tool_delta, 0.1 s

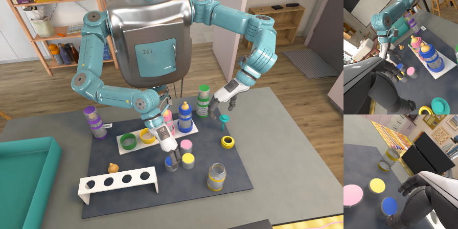R -37 649 417, 2 100 0, 49 -1 -87, 62, tips 15 8 124, 21 85 126, 4 85 125. L 156 553 538, 0 100 0, 91 0 41, 61, tips 15 -9 124, 21 -84 126, 4 -84 125. Base. Camera 734, -3 72 69, 100 5 0

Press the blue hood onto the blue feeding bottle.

R503503503501499498500t500500500i500500500 L500500500500500500501t500500500i499501500m500500500 B500500500
